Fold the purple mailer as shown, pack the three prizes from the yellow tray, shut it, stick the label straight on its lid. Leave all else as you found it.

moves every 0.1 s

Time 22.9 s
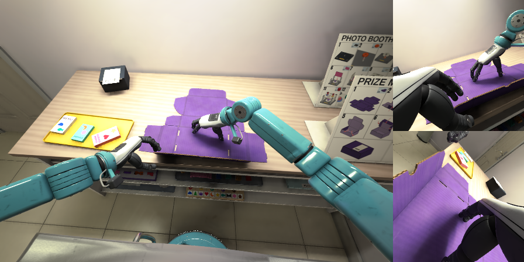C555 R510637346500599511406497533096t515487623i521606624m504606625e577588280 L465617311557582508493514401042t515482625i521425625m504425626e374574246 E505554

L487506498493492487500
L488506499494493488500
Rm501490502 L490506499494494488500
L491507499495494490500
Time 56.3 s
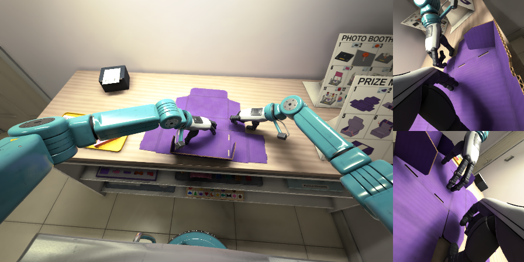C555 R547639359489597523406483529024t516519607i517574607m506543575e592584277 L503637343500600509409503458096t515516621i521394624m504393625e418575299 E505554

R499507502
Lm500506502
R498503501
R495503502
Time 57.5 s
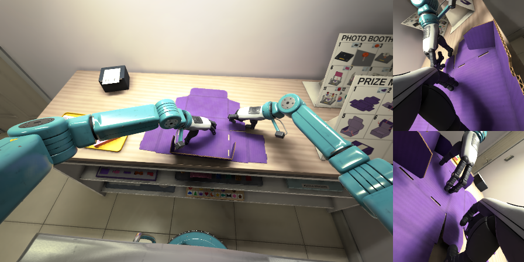C555 R545637360489597523406483529027t516517607i517574607m506543575e591584278 L503637343500600509409504458096t515516621i521394624m504394625e418575299 E505554

R491487502t503504498 Lt504491502
R491489501
R499495500t503504497
R508503499t503504497
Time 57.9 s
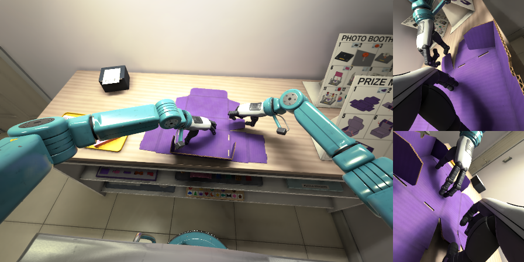C555 R545633360489597523406482529024t518520605i517574607m506543575e592583278 L503637343500600509409504458096t515516621i521394624m504393625e418575299 E505554

R511512499t502503498
R508518500t499499501
R502518502t498497502
R498513502t498497502
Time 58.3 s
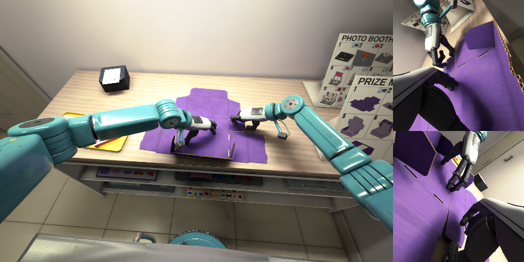C555 R547639359489597523406482529023t518521605i517574607m506543575e591584277 L503637343500600509409504458096t516516621i521394624m504393625e418574299 E505554

R495508502t498499501
R492504503 Lm500507502
R489501503
R488500503
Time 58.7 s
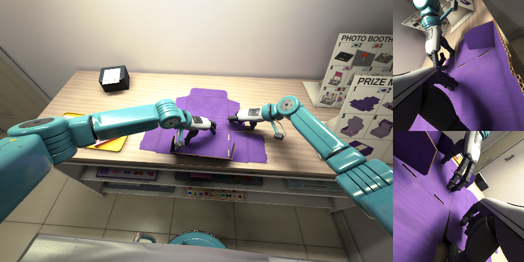C555 R545640360490597523406483530026t516518607i517574607m506543575e590585278 L503637344500600509409504458096t516516621i521394624m504394625e418575299 E505554

R487495503
R485490503e501496503
R484486502 Lm501506501
R484485502t503504498 Lt503490502
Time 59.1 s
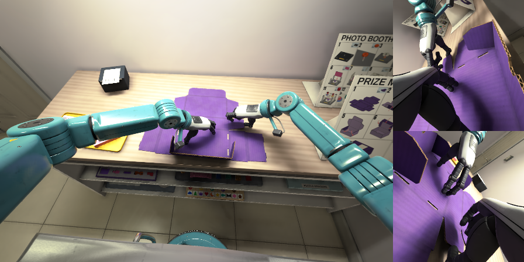C555 R542635361490597523406483530027t514516607i517574607m506543575e590583279 L503637344500600509410504457096t516516621i521394624m503395625e417575299 E505554

R481487502 Lm502505501
R480490502t504505498 Lm502504501
R490494503
Rt502502499
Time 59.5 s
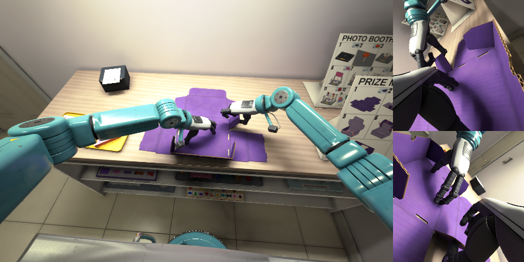C555 R537631361489597523406482529023t518521605i517574607m506543575e590582280 L503637344500600509410503457096t516515621i521394624m504394625e418574299 E505554

R500500501t501501500 Lt503490503m502505502
hold
hold
R491500503t499500500 Lt502489503
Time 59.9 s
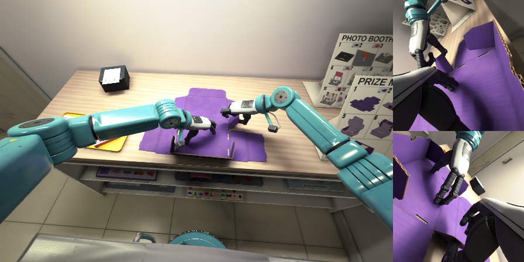C555 R536630361489597523406482529023t518521606i517574607m506543575e590582280 L503637344500600509410504457096t516516621i521394624m504395625e418575299 E505554

R477498507500499500500 Lm502503501
R467498508500498500500t498499500
R464501507 Lt502490502m502503501
R470506504501499503500 Lm502502501
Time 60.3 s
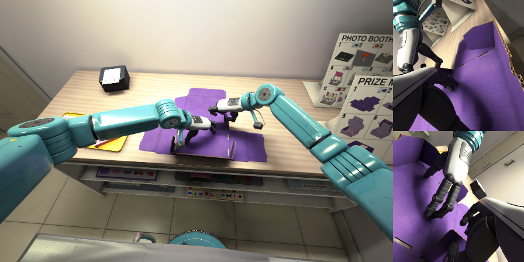C555 R523630363488597523406482527024t517520606i517574607m506543575e582582284 L503637344500600509410504457096t516516621i521394624m504394625e418575299 E505554

R479510503503498509500t500499500
R490512502504497514500t500499501
R497512501505497516500
R501510500504498512500
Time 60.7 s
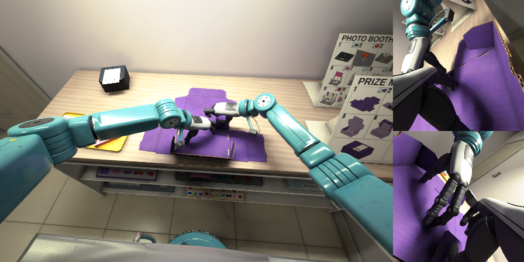C555 R518633363471592527409465523025t516519606i517574607m506543575e577586282 L503637344500600509410503457096t516515621i521394624m504394625e418575299 E505554

R501506501502499506500 Lt502492501
R501502502
hold
Lm503503502
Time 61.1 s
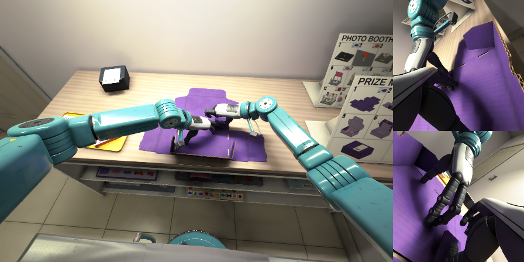C555 R518634363466590529411459521025t516519607i517574607m506543575e576587281 L503637344500600509410503457096t516515621i521394624m504394625e418575299 E505554

R502499501499501498500t500504500i500496500
R505491502497502493500 Lt501491502
R508486502496502488500t501504500i501495501 Lm502503501
R511488502497501486500
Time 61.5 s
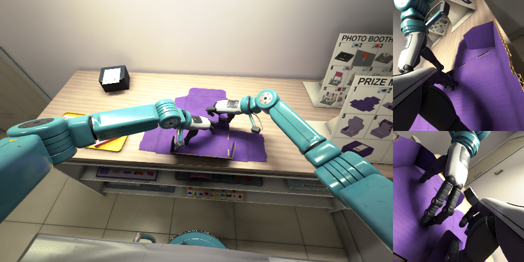C555 R521630363478594526407471524019t517523607i517569608m506543575e580585282 L503637344500600509410504457096t516515621i521394624m504394626e418575299 E505554

R514494502499499486500t500503500i500498500 Lt501490502
R517497503500497486500t500503500 Lm502502501
R518500505501496486500 Lt501489503
R519506507502496487500t500500499i501496499m500500499
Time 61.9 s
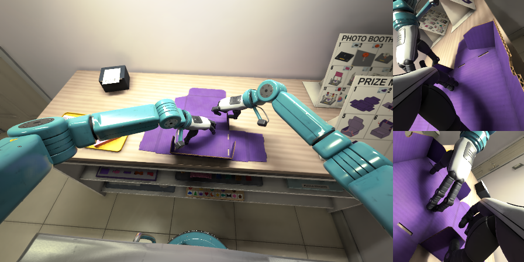C555 R528628364494596526403489521015t517526607i517568608m506543575e583580285 L503637344500600509410504457096t516515621i521394624m504394625e418575299 E505554

R518510507503495487500t500505498i501492497m500500497e502491505
R514512506505494487500t500499500i500500501m500501500e502493504 Lt501488503
R509511504504495489500t500500501i499503501m500500501
R504507503 Lt500488503m502501501
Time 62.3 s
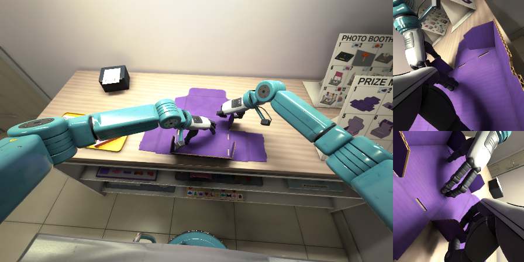C555 R535633366510594532401506513014t517526606i517567608m506544574e584577287 L503637344500600509410504457096t516516621i521394624m504394625e418575299 E505554

R501503502
R500502501500500500500
hold
Lt500487503
Rt501504500i501496500 Lt500488503
